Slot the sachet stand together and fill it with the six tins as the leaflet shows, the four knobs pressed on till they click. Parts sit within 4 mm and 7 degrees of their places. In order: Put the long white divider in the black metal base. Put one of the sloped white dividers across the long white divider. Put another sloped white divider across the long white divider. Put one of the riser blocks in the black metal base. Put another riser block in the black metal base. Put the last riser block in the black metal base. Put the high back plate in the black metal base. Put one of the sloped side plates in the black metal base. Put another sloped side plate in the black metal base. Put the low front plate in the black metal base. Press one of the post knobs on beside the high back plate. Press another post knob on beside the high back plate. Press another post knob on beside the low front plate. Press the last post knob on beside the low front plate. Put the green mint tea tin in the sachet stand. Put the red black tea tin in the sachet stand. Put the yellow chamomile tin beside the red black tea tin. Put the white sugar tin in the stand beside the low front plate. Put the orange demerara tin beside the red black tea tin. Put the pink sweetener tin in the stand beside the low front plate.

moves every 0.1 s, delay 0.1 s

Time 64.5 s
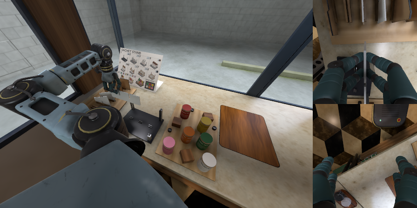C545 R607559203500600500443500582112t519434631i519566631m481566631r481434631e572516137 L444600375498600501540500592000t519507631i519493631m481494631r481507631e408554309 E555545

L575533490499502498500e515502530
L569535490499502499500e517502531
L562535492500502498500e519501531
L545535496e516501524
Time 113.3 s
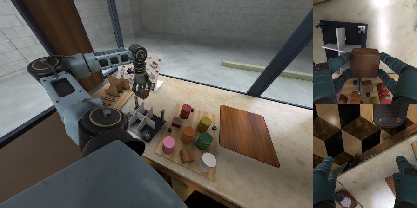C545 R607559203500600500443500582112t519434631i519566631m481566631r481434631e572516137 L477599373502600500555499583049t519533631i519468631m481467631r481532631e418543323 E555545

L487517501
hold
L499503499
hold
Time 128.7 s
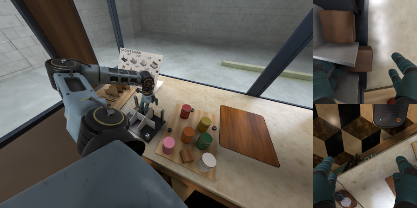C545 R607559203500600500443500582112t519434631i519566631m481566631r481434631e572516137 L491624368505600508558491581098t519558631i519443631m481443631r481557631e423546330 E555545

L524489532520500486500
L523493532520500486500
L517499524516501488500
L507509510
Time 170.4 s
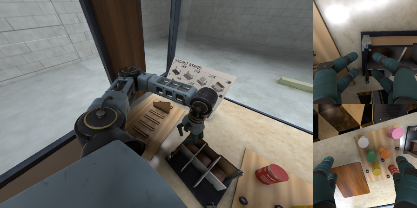C545 R607559203500600500443500582112t519434631i519566631m481566631r481434631e571516137 L536607311499600501557501418031t519524631i519476631m481476631r481524631e471560349 E555545

L476476562499538500500
L471494576499545500500
L469504581500549500500
L469508583500550500500
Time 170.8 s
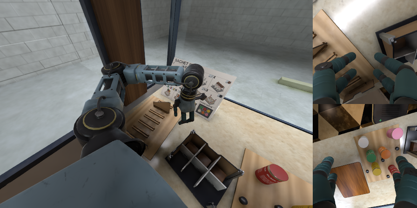C545 R607559203500600500443500582112t519434631i519566631m481566631r481434631e571516136 L529601334500600500513500401033t519525631i519476631m481475631r481525631e454557347 E555545

L469510582500550500500
L470510580501547500500
L472510573501543500500
L478514556501533500500
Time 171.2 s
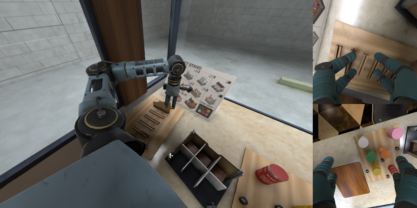C545 R607559203500600500443500582112t519434631i519566631m481566631r481434631e571516136 L519605360500600499459499409033t519525631i519476631m481475631r481525631e445556344 E555545

L485517536501522500500
L492514518502512500500
L496508507
hold
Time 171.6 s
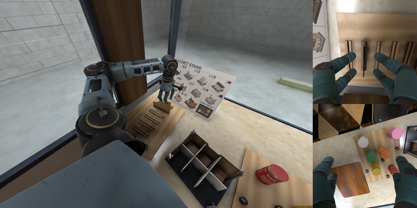C545 R607559203500600500443500582112t519434631i519566631m481566631r481434631e571516136 L516609370500600499442500419033t519525631i519476631m481475631r481525631e444556343 E555545

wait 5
L500499499
hold
hold
L500508499t500496501i500505500m500505500r500495500
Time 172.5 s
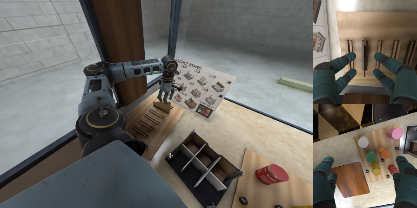C545 R607559203500600500443500582112t519434631i519566631m481566631r481434631e571516136 L516610370500600500442500419033t519525631i519476631m481475631r481525631e444556343 E555545

L500517499499500501500
L500524499t500496500i500505500m500505500r500495500
L500525499t500494500i500505500m500505500r500495500
L500520499t500494500i500505500m500505500r500495500
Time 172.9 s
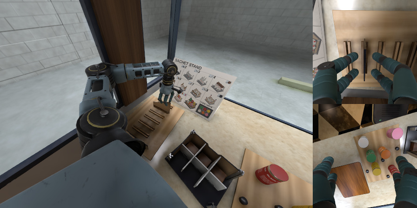C545 R607559203500600500443500582112t519434631i519566631m481566631r481434631e571516136 L516616370499600499442499419022t519520631i519481631m481481631r481519631e444557344 E555545

L499515499t500495500i500505500m500505500r500495500
Lt500494500i500505500m500505500r500495500
Lt500494500i500505500m500505500r500495500
Lt500495500i500505500m500505500r500495500
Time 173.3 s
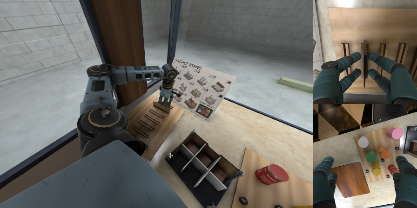C545 R607559203500600500443500582112t519434631i519566631m481566631r481434631e571516136 L516620370499600499442499419009t519512631i519487631m481487631r481514631e445558344 E555545

Lt500494500i500505500m500505500r500495500
Lt500494500i500505500m500505500r500495500
Lt500495500i500505500m500505500r500495500
Lt500500499i500500499m500501500r500495500
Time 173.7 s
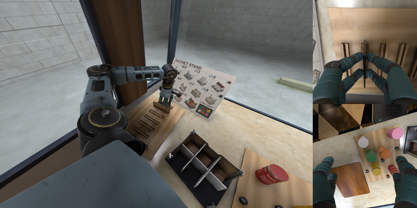C545 R607559203500600500443500582112t519434631i519566631m481566631r481434631e571516137 L516620370499600499442499419001t519507632i519491632m481491632r481508631e445558344 E555545

Lt500494497i500507497m500507497r500494498
Lt500486493i500519490m500519490r500483491
Lt500480489i500529483m500529482r500474483
Lt500479488i500531480m500531480r500472481
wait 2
L500486498
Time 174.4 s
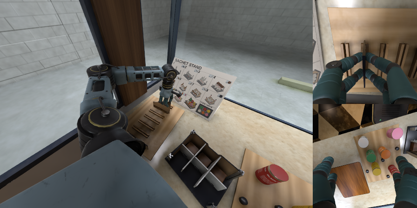C545 R607559203500600500443500582112t519434631i519566631m481566631r481434631e571516136 L516620370499600499442499419000t519506631i519492631m481492631r481506630e445558344 E555545

L502473495500499500500
L509462481500494500500
L518458465500488500500e507493504
L526458450500482500500e514494507
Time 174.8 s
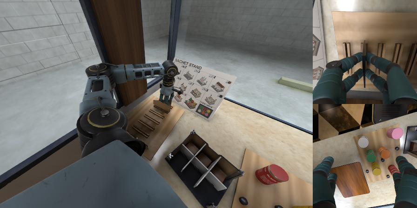C545 R607559203500600500443500582112t519434631i519566631m481566631r481434631e571516136 L518612366500600499445499417000t519506631i519492631m481492631r481506630e445556344 E555545

L531459441500479500500e522496508
L533460436500477500500e531495511
L533460434499477500500e539496510
L534462433499476500500e547495511
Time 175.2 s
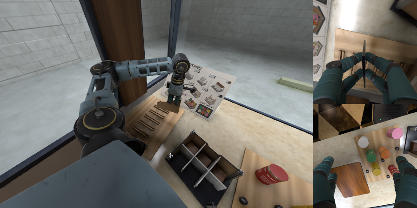C545 R607559203500600500443500582112t519434631i519566631m481566631r481434631e571516137 L528598348500600500466500406000t519506631i519492631m481492631r481506630e454555347 E555545

L534466431499476500500e554494507
L535471430499475500500e561492504
L536476428499475500500e565491500
L537482426499474500500e567482494
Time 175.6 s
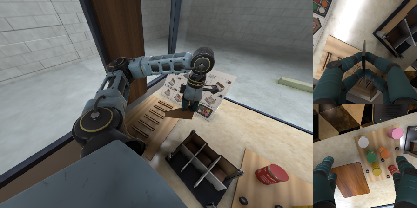C545 R607559203500600500443500582112t519434631i519566631m481566631r481434631e571516137 L539587325500600500493500400000t519506631i519492631m481492631r481506630e473552349 E555545

L538489425499474500500e568479488
L538496425499473500500e569481481
L537501425499473499500
L537505425499473499500
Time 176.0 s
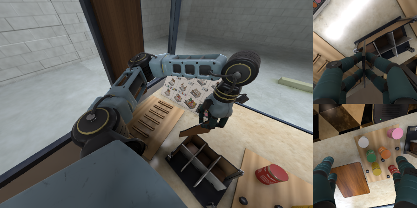C545 R607559203500600500443500582112t519434631i519566631m481566631r481434631e571516137 L552584301500600499523500403000t519506631i519492631m481492631r481506630e495546344 E555545

L537508426499474499500
L535509430499475499500
L532510436499477499500
L524512450499482498500
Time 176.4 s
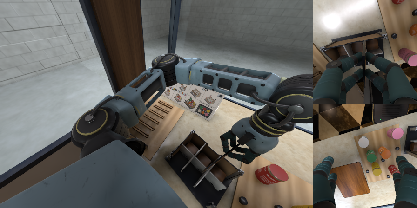C545 R607559203500600500443500582112t519434631i519566631m481566631r481434631e571516137 L565586277499600499550500414000t519506631i519492631m481492631r481506630e516544331 E555545

L516514466499488498500
L508511482
L502506492499497499500
hold
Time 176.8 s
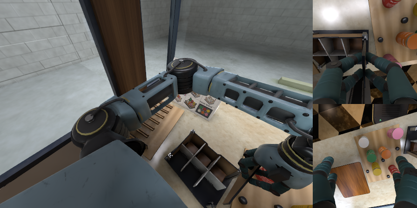C545 R607559203500600500443500582112t519434631i519566631m481566631r481434631e570516137 L570590266500600499562499421000t519506631i519492631m481492631r481506630e521545325 E555545

hold
L499500500t500481489m500530479
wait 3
L498500502
hold
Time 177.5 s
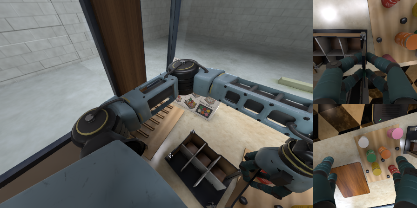C545 R607559203500600500443500582112t519434631i519566631m481566631r481434631e571516137 L570591265501600498562498422000t519506631i519492631m481493631r481506631e522545325 E555545

hold
hold
hold
L498500500501500500500
L498502501502501501500
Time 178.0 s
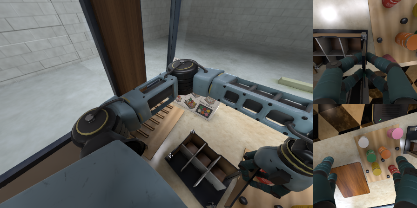C545 R607559203500600500443500582112t519434631i519566631m481566631r481434631e571516137 L570591266501600499562498422000t519506631i519492631m481493631r481506631e521545325 E555545

L498504501
L498506501502501501500
L498506500
L498506500
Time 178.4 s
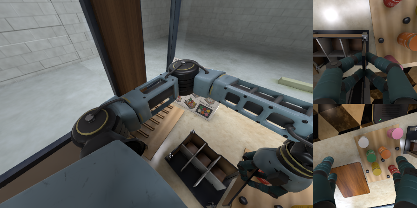C545 R607559203500600500443500582112t519434631i519566631m481566631r481434631e571516137 L570593266500600501561501421000t519506631i519492631m481493631r481506631e522546325 E555545

L498506500
L498506500
L499505500
L499503500
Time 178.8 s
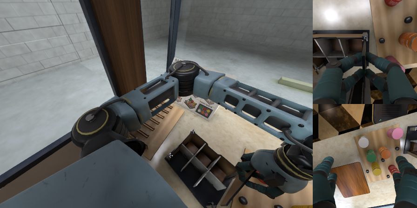C545 R607559203500600500443500582112t519434631i519566631m481566631r481434631e571516137 L570595266500600501561501421000t519506631i519492631m481493631r481506631e522546325 E555545

hold
hold
hold
L500504501500498500500
L501508501500496500500
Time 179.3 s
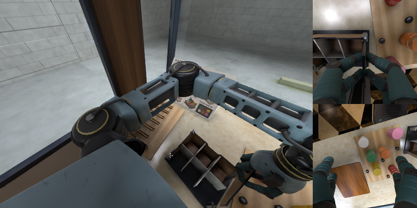C545 R607559203500600500443500582112t519434631i519566631m481566631r481434631e571516137 L570595266500600501562501421000t519506631i519492631m481493631r481506631e522547325 E555545

L501512500500495500500
L501513500500495500500
L500513500t500482490m500530480r500472481
L499513501500499500500
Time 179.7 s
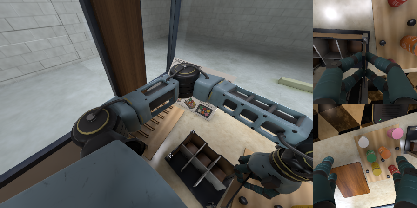C545 R607559203500600500443500582112t519434631i519566631m481566631r481434631e571516137 L571600266499600501566502425000t519506631i519492631m481493631r481506631e523549324 E555545

L498512502500504500500
L497512502500508500500
L498512502
L498512501500503499500
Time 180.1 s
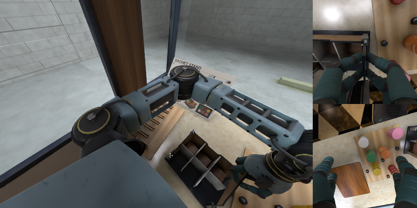C545 R607559203500600500443500582112t519434631i519566631m481566631r481434631e571516137 L570604267499600501561502421000t519506631i519492631m481493631r481506631e522551325 E555545

hold
L499504500
hold
hold
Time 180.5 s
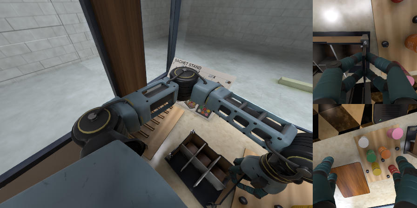C545 R607559203500600500443500582112t519434631i519566631m481566631r481434631e571516137 L571606267500600501561501421000t519506631i519492631m481493631r481506631e522552325 E555545

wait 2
L499502501500499500500
L499504501
L499505501
L499505501500500500500
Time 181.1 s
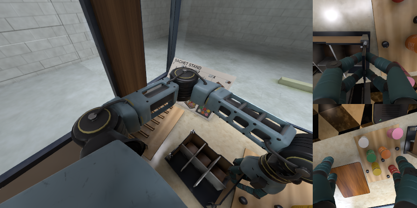C545 R607559203500600500443500582112t519434631i519566631m481566631r481434631e571516137 L571607267499600501562501421000t519506631i519492631m481493631r481506630e522552325 E555545

L499505501
L499505501
L499504500
hold
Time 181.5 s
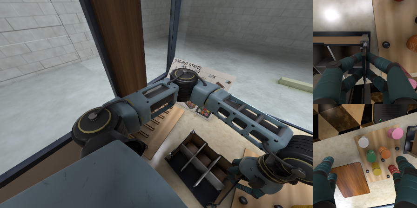C545 R607559203500600500443500582112t519434631i519566631m481566631r481434631e571516137 L571609267499600501561502421000t519506631i519492631m481493631r481506630e522553325 E555545

hold
hold
hold
L498510500
L498520500
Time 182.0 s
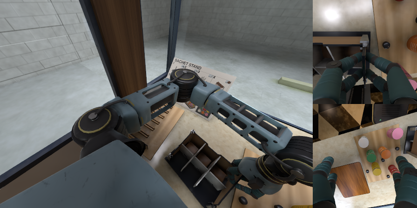C545 R607559203500600500443500582112t519434631i519566631m481566631r481434631e571516137 L571610267499600501561502421000t519506631i519492631m481493631r481506631e522554325 E555545

L498527500
L498527500500500500500
L498518500
L498510500
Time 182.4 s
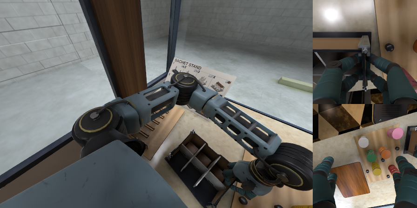C545 R607559203500600500443500582112t519434631i519566631m481566631r481434631e570516137 L570619267499600501561502421000t519506631i519492631m481492631r481506631e522557325 E555545

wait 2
Lt500482491i500531479r500472480
hold
Lt500491496i500517491m500517491r500484491
L498500501t500500499i500499500m500499500r500500501
L498499501t500502500i500498500m500498500r500502500
Lt500504500i500496500m500496500r500504500
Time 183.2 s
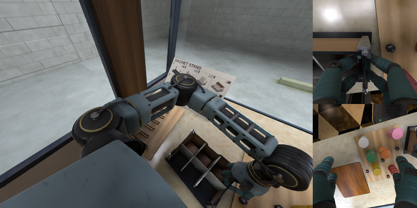C545 R607559203500600500443500582112t519434631i519566631m481566631r481434631e571516137 L570619267499600501561502421001t519508631i519490631m481491631r481508631e522558325 E555545

L499492500t500511500i500490500m500490500r500510500
L499480500t500519500i500483500m500483500r500518500
L493465503500498500500t500514500i500488500m500487500r500514500
L483454510500495500500t500507500m500493500
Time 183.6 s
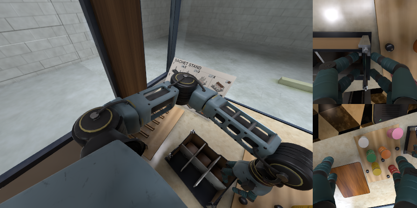C545 R607559203500600500443500582112t519434631i519566631m481566631r481434631e570516137 L570614267499600501562502421030t519524631i519477631m481477631r481522631e522555325 E555545

L468455520500489500500
L451466531499484500500
L441480538499480500500e447490541
L437489540499479500500e439492539
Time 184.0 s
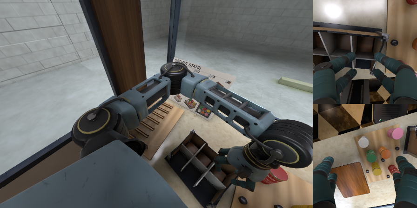C545 R607559203500600500443499582112t519434631i519566631m481566631r481434631e571516137 L557602275500600500573500432033t519525631i519475631m481476631r481525631e510550336 E555545

L444493535500481500500e443496531
L455495527500485501500e452498522
L469496518500489501500e467501513
L483498510e481499507
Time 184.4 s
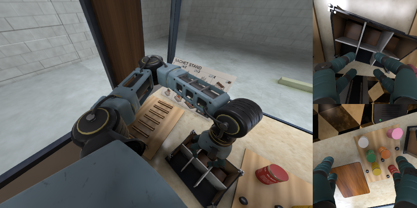C545 R607559203500600500443500582112t519434631i519566631m481566631r481434631e571516137 L542600285501600500585499447033t519525631i519475631m481476631r481525631e493549345 E555545

Le493499502
hold
L498500500
hold
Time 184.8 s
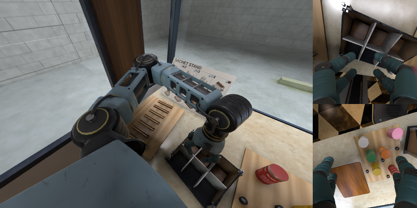C545 R607559203500600500443500582112t519434631i519566631m481566631r481434631e571516137 L540599286501600500586499449033t519525631i519475631m481476631r481525631e491548346 E555545

hold
B500495499
B500485496
B500474493
B500465491
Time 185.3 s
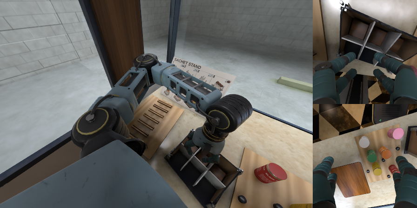C545 R607558203500600500443500582112t519434631i519566631m481566631r481434631e573516133 L540599286501600499586499449033t519525631i519475631m481476631r481525631e494548342 E555545

B500457489
B500450487
B499444486
B499440485
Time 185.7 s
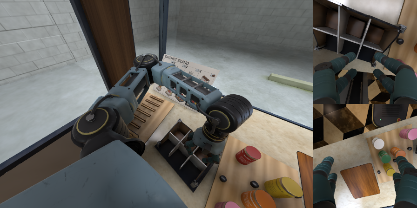C545 R607558203500600500443500582112t519434631i519566631m481566631r481434631e572516133 L540599286500600500586499449033t519525631i519475631m481476631r481525631e494548342 E555545

B499439484
B500439484
B500440485
B499444486
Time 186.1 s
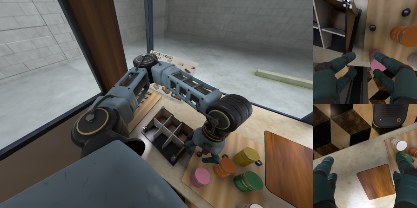C545 R607559203500600500443500582112t519434631i519566631m481566631r481434631e572516134 L540599286500600500586500449033t519525631i519475631m481476631r481525631e494548343 E555545

B499449487
B500456488
B500465491
B500474493
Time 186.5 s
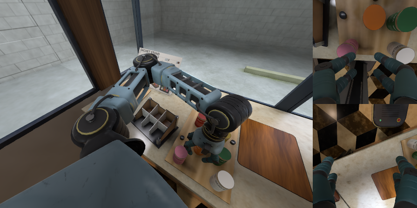C545 R607559204500600500443499582112t519434631i519566631m481566631r481434631e571516136 L539599287500600500586500449033t519525631i519475631m481476631r481525631e492548345 E555545

B500484496
hold
hold
hold
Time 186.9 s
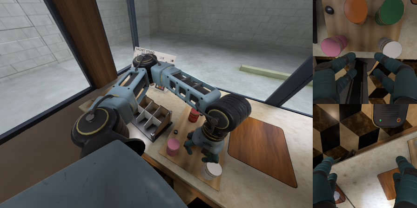C545 R606559204500600500443500582112t519434631i519566631m481566631r481434631e570516138 L539599287500600500586500449033t519525631i519475631m481476631r481525631e490548347 E555545

hold
hold
hold
hold
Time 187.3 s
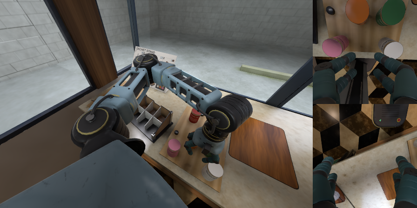C545 R607559203500600500443500582112t519434631i519566631m481566631r481434631e571516137 L540599286500600500586500449033t519525631i519475631m481476631r481525631e491548346 E555545

hold
L493499513500497500500
L488497526500494500500
L480495545500489500500
